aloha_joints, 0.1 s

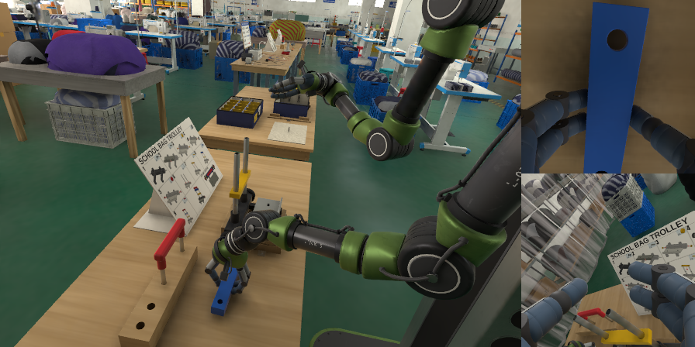R joints 54 6 106 112 -106 64, 496 -398 450, 87 45 -19, 27 -77 -59, 36, tips 0 -27 145, 12 26 147, -12 26 146. L joints -23 3 75 -24 -40 -144, 520 65 30, 5 -1 -100, 100 -1 5, 28, tips 0 23 144, 12 -22 146, -12 -22 146. Torso joints 707. Base. Camera 371 600 685, 13 -86 -49, -98 -19 7
[-0.406, 0.060, 1.303, -0.422, -0.694, -2.507, 0.22, 0.000, 0.023, 0.144, 0.012, -0.022, 0.146, -0.012, -0.022, 0.146, 0.948, 0.099, 1.853, 1.954, -1.848, 1.109, 0.28, 0.000, -0.027, 0.145, 0.012, 0.026, 0.147, -0.012, 0.026, 0.146, 0.707, 0.000, 0.000, 0.000]

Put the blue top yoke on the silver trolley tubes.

[-0.426, 0.030, 1.463, -0.385, -0.820, -2.556, 0.10, 0.000, -0.005, 0.131, 0.012, 0.003, 0.137, -0.012, 0.001, 0.137, 0.948, 0.099, 1.854, 1.954, -1.848, 1.109, 0.29, 0.000, -0.027, 0.145, 0.012, 0.026, 0.147, -0.012, 0.026, 0.146, 0.707, 0.000, 0.000, 0.000]
